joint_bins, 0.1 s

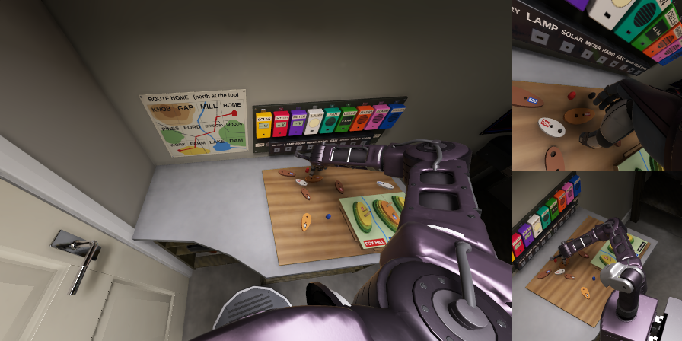R joints 79 62 -112 88 42 -59 105, 509 -409 112, 0 2 -100, 61 -79 -1, 49, tips 12 9 104, 18 70 105, 3 71 105, -11 71 102, -23 73 92. Torso joints 787. Base. Head -17 50. Camera 125 -26 684, 62 -19 -77, -29 -96 0

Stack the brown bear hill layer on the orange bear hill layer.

130 117 126 118 132 135 117 157 128 128 128 128 128 128 128 128 128 128 128 128 128 128 128 127 128 128 128 128 128
